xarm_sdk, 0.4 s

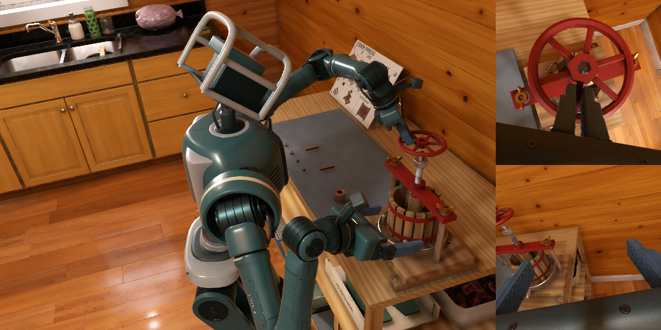R 353 -330 438, 87 39 -31, 41 -91 0, 110. L 501 64 388, 48 -12 -87, -24 -97 0, 8. Base. Camera 131 -982 1047, -6 83 -55, 99 0 -10
right.set_servo_cartesian([353.4, -330.4, 438.1, 179.7, -71.7, 24.6])
right.set_gripper_position(850)
left.set_servo_cartesian([500.7, 64.2, 388.4, -179.8, -29.6, -14.3])
left.set_gripper_position(59)
base.move(0.0, 0.0, 0.0)

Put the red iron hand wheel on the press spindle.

right.set_servo_cartesian([352.9, -329.9, 438.5, 179.6, -71.7, 24.7])
left.set_servo_cartesian([500.1, 52.9, 388.3, -179.7, -30.3, -15.3])
left.set_gripper_position(0)
